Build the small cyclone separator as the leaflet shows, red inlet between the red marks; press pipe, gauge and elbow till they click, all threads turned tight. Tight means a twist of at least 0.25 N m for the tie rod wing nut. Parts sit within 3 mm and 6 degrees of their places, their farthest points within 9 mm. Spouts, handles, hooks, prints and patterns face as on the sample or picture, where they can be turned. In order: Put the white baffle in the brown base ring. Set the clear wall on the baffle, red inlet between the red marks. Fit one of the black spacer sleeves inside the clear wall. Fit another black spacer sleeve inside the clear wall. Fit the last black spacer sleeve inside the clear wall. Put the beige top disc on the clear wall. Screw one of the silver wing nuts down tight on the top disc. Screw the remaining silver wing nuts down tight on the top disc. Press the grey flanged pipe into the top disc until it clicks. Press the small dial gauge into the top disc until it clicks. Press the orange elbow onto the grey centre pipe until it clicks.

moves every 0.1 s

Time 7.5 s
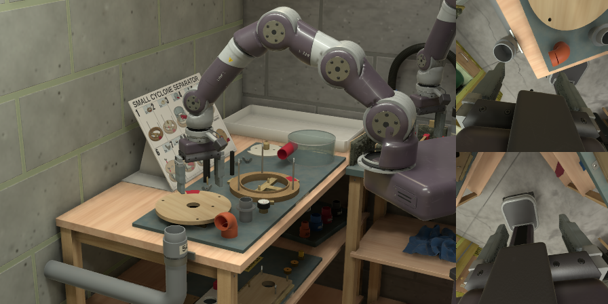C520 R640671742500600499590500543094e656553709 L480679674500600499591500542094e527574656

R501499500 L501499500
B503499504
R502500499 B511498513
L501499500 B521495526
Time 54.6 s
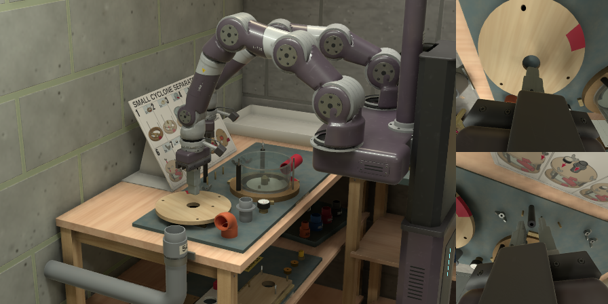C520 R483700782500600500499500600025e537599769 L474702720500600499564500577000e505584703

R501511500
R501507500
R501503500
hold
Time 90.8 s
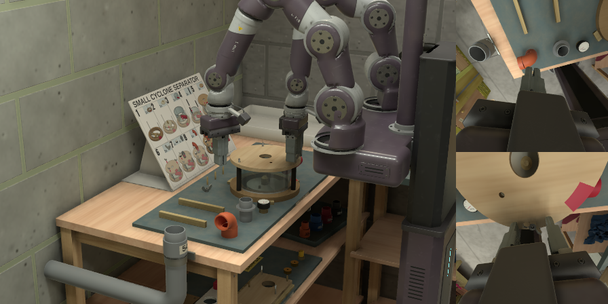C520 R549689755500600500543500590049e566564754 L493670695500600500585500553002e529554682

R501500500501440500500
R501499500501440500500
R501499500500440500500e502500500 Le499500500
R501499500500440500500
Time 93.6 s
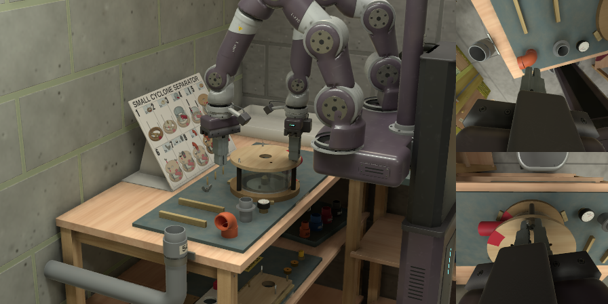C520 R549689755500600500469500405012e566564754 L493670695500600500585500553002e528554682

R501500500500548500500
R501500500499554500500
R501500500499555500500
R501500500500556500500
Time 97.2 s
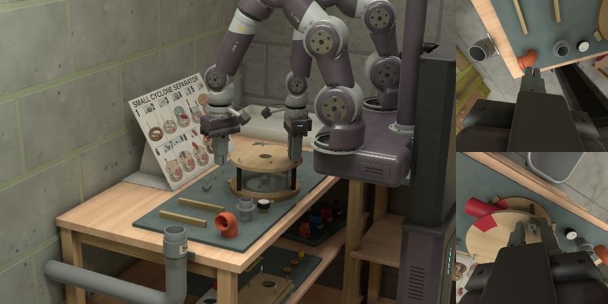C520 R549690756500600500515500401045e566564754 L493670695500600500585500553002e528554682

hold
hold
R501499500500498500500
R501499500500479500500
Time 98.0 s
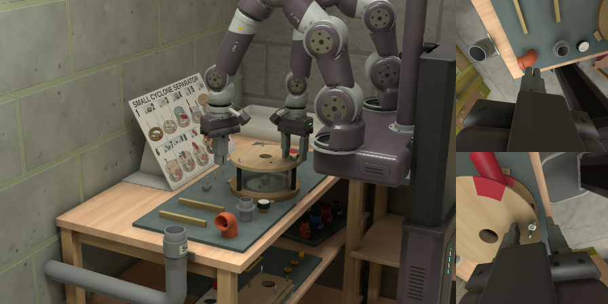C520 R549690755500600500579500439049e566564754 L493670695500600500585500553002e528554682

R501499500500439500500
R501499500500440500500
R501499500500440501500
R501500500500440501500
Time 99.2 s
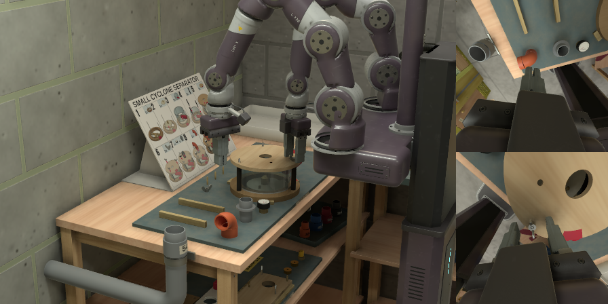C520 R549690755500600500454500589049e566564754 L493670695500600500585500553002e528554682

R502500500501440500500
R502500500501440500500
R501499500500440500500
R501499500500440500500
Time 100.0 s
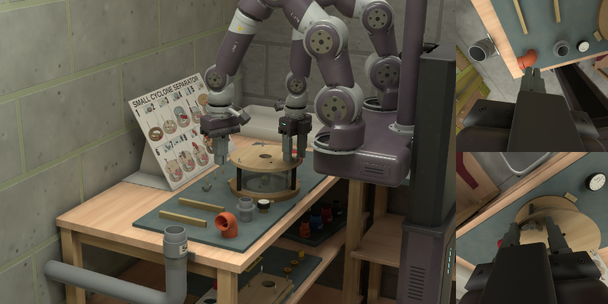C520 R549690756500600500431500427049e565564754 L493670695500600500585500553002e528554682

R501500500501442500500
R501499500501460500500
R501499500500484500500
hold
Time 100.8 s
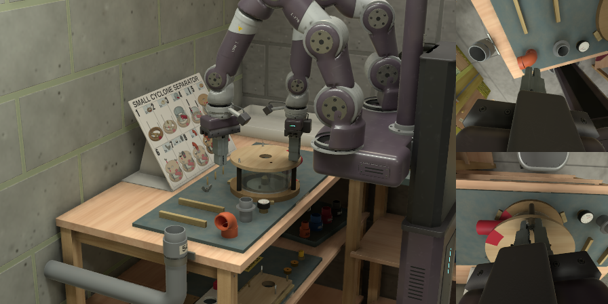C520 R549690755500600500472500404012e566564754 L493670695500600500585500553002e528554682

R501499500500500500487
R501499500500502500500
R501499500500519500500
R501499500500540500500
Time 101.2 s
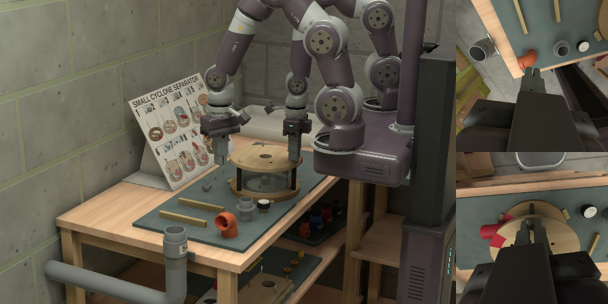C520 R549690755500600500453500412012e566564754 L493670695500600500585500553002e528554682

R501499500500552500500
R501500500499555500500
R501500500499555500500
R501500500500555500500
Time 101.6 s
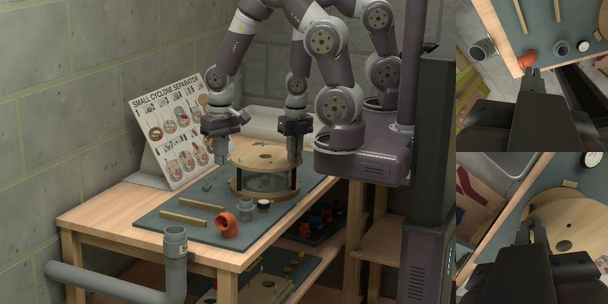C520 R549690755500600500404500473012e565564754 L493670694500600500585500553002e528554682

R501500500500556500500
R501500500500556501500
R501500500500555501500
R501500500500555501500
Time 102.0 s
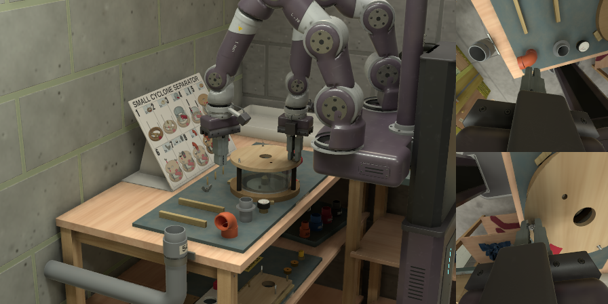C520 R549690755500600500415500553012e566564754 L493670694500600500585500553002e528554682

R501500500499555501500
R501500500499555501500
R501500500500555500500
R501500500500555500500
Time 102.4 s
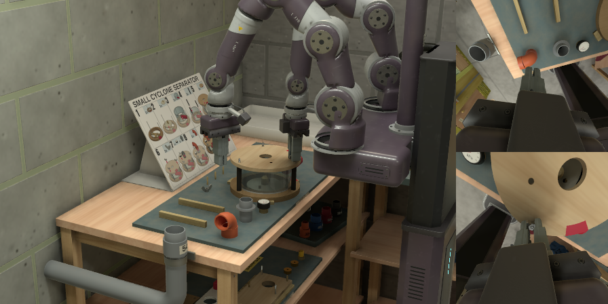C520 R549690755500600500482500598012e566564754 L493670694500600500585500553002e528554682

R501500500500555500500
R501500500500555500500
R501500500500555500500
R501500500500555500500
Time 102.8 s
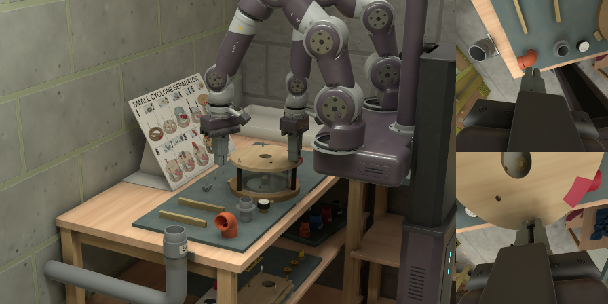C520 R549690755500600500560500580012e565564754 L493670694500600500585500553002e528554682

R501500500500549500500
R501500500500541500500
R501500501500536501500
R501500501500535501500
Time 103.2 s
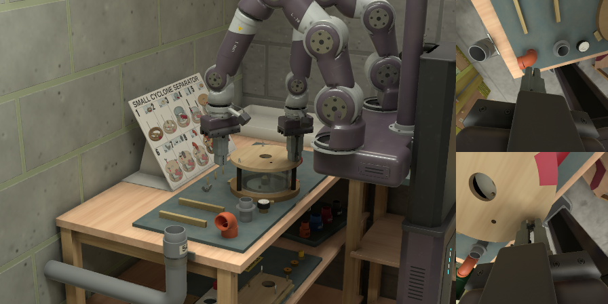C520 R549690755500600500595500531012e566564754 L493670694500600500585500553002e528554682

R501500500500535500500
R501500500500536500500
R501500500500536501500
R501500500500535501500
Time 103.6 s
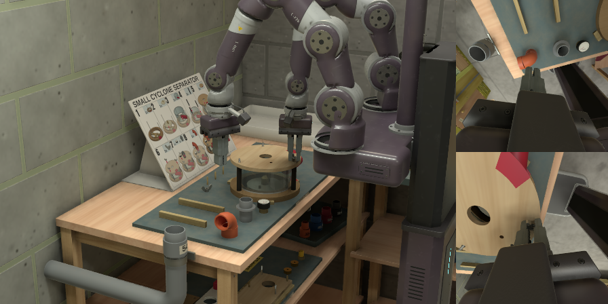C520 R549690755500600500598500478012e566564754 L493670695500600500585500553002e528554682

R501500500500535501500
R501500500499535501500
R501500500499535501500
R501500500500535500500
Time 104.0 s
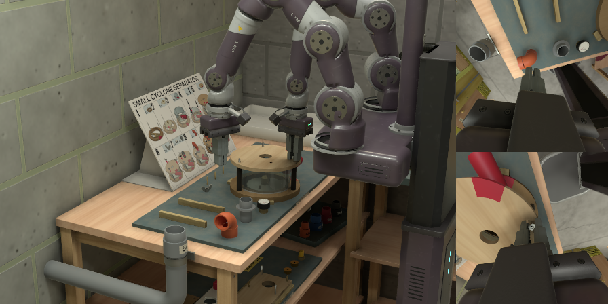C520 R549690755500600500578500437012e566564754 L493670695500600500585500553002e528554682

R501499500500535500500
R501499500500536500500
R501499500500535500500
R501499500500534500500
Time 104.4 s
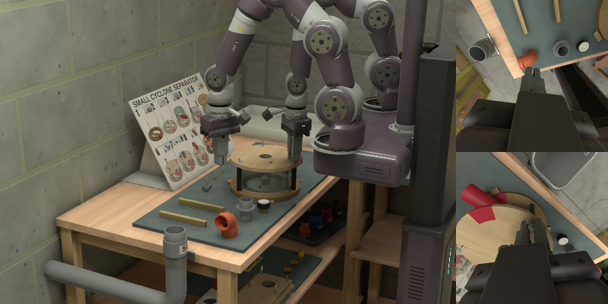C520 R549690755500600500529500404012e566564754 L493670695500600500585500553002e528554682

R501499500500523500500
R501499500500510500500
hold
hold
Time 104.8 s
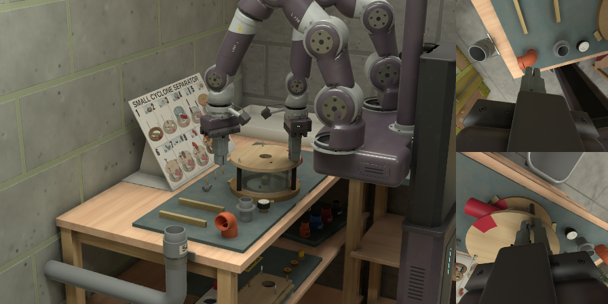C520 R549690755500600500514500401012e566564754 L493670695500600500585500553002e528554682

R501499500500499500537
hold
R501499500500500500500
hold
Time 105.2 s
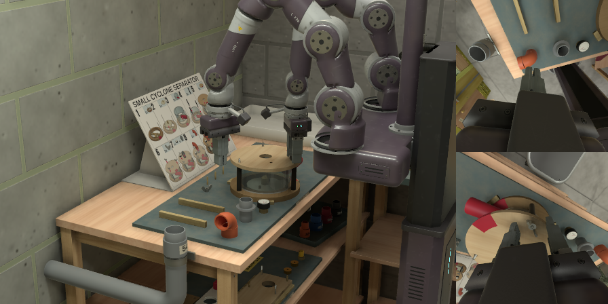C520 R549690755500600500514500401049e566564754 L493670695500600500585500553002e528554682

R502500500500498500500
R502500500500480500500
R501499500500457500500
R501499500500444500500
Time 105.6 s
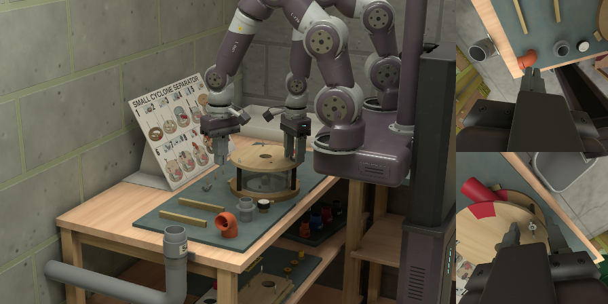C520 R549690756500600500554500416049e566564754 L493670695500600500585500553002e528554682

R501499500500440500500
R501500500500440500500
R501500500500440500500
R502499500500440500500
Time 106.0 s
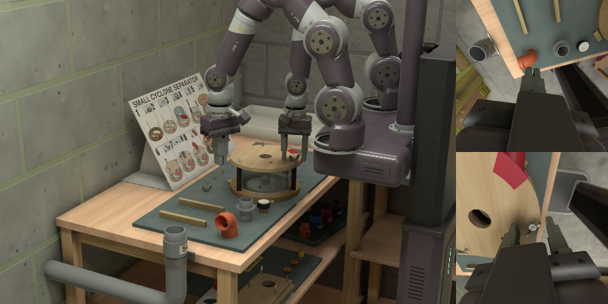C520 R549690756500600500598499479049e566564754 L493670695500600500585500553002e528554682

R502499499500440500500
R501499499500440500500
R501500500500440500500
R501500500500441500500
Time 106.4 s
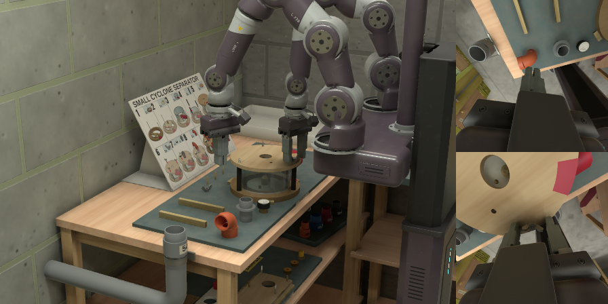C520 R549690755501600500570500571049e566564754 L493670695500600500585500553002e528554682

R501499500500442500500
R501499500500460501500
R501499500500484501500
hold
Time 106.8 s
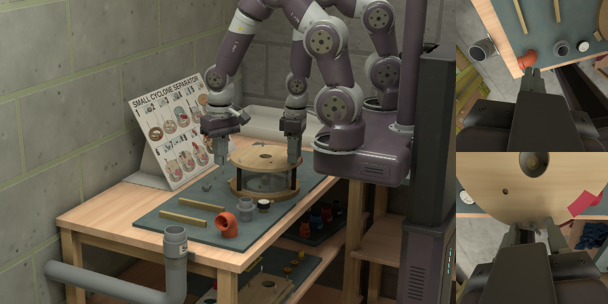C520 R549690755500600500530500595049e566564754 L493670695500600500585500553002e528554682

hold
R501500500500500500460
R501500500500500500460
R502499500500500500472
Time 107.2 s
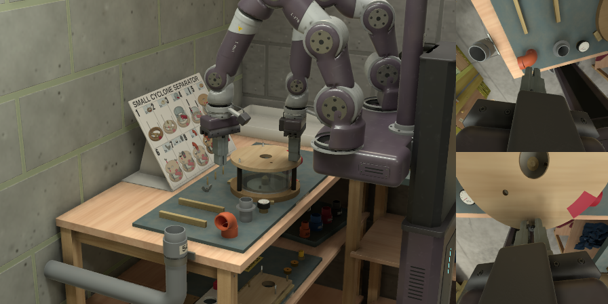C520 R549690755500600500530500595012e566564754 L493670695500600500585500553002e528554682

R502499500
R502499500500501500500
R502499500500513500500
R502499500500527500500
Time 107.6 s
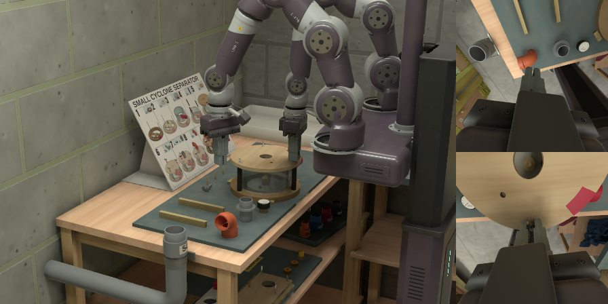C520 R549690756500600500542500591012e566564754 L493670695500600500585500553002e528554682

R502499500500534500500
R502499500500536500500
R501499499500537500500
R501499499500537500500
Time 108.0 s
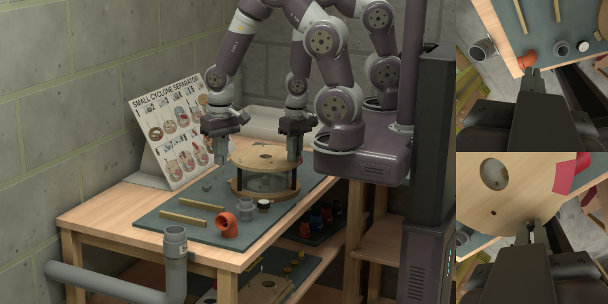C520 R549690756500600500583500556012e566564754 L493670695500600500585500553002e528554682

R501499499499537500500
R501499499499536500500
R501499499500536500500
R500499499500536500500
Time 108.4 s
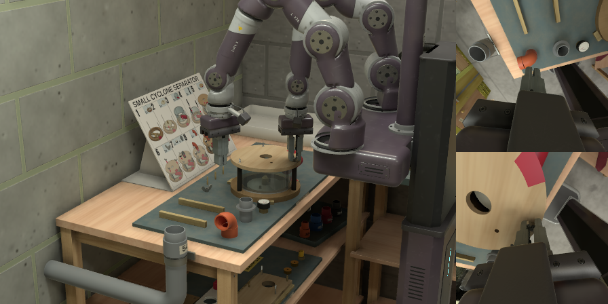C520 R549690756501600500599499512012e565564754 L493670695500600499585500553002e528554682

R500499499500536501500
R500499499500537501500
R500499499500537501500
R499499499500536501500
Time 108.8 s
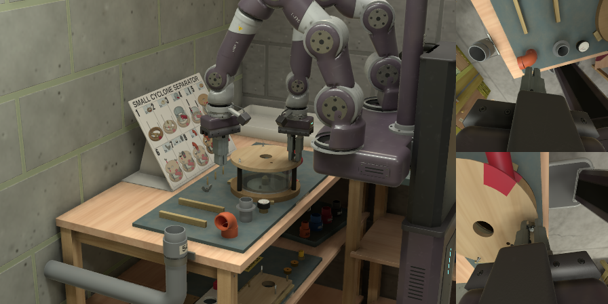C520 R550690756501600500588499453012e565564754 L493670695500600499585500553002e528554682

R499499499500536501500
R499499499500536501500
R499499500500536501500
R499499500500536501500
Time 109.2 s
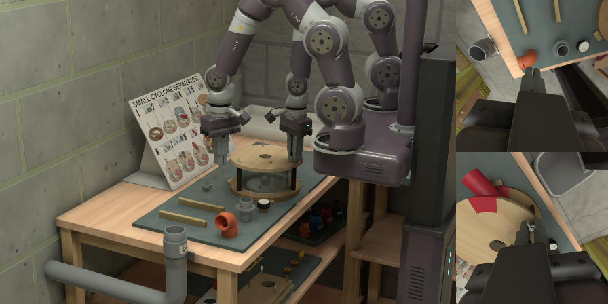C520 R549690755501600500551500414012e566564754 L493670695500600500585500553002e528554682

R500499500500536501500
R500499500500535501500e497499501
R500499500500524501500
R500499501500510501500
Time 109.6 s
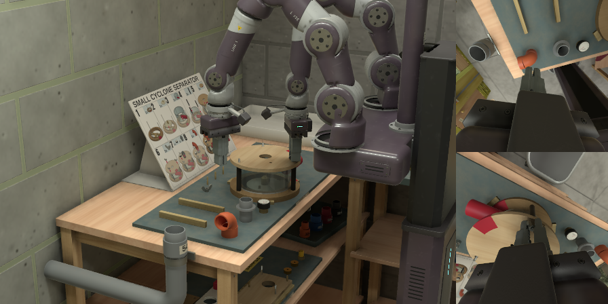C520 R549690755501600500512500401012e565564754 L493670694500600500585500553002e528553682

hold
hold
R500499500500500501537
hold
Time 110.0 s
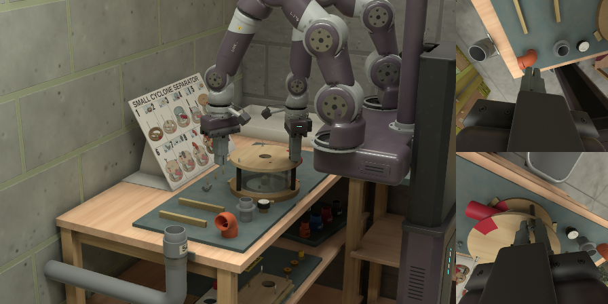C520 R549690755500600500511500401030e565564754 L493670695500600500585500553002e528553682

hold
hold
R501499500500498500500
R501499500500479500500
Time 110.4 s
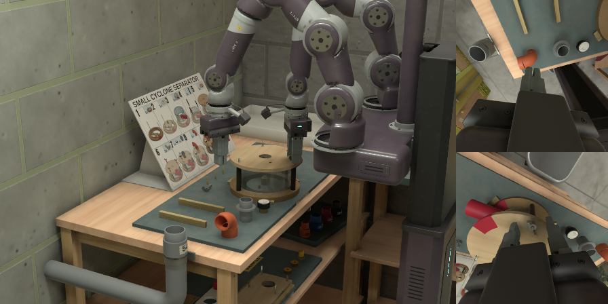C520 R549690755500600500516500401049e565564754 L493670695500600500585500553002e528553682

R501499500500456500500
R502499500500444500500
R502499500500441500500
R501500500501440500500
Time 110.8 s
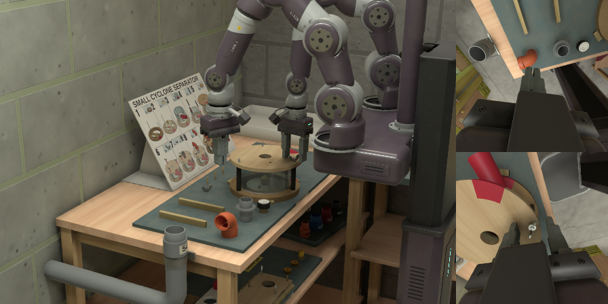C520 R549690756500600500583500445049e565564754 L493670695500600500585500553002e528553682

R501500500501440500500
R501499500500440500500
R501499500500440500500
R501500500500440500500e501500500
